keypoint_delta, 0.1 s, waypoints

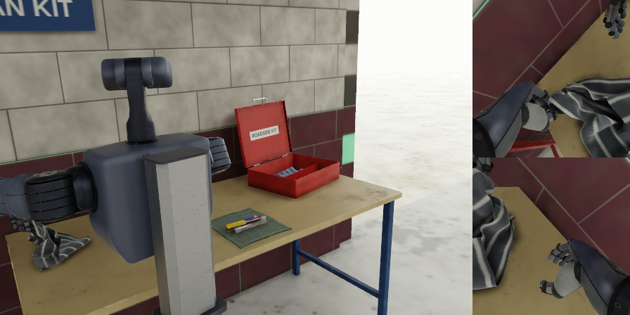R -623 619 1505, -1 100 0, -77 0 64, 45, tips 15 17 124, 21 77 126, 4 77 125, -13 77 121, -27 79 109. L -831 604 1354, -1 100 0, 36 0 -93, 0, tips 16 -44 122, 21 -59 125, 4 -57 124, -12 -54 122, -27 -56 109. Base. Camera 697, -1 25 97, 100 4 0

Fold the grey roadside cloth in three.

R499500500498500503504501496t500500501i500500500m500500500r500500500l500500500 L498499498500499500500499500t502479490i499516494m500506497r500500500l500500500 B500500500
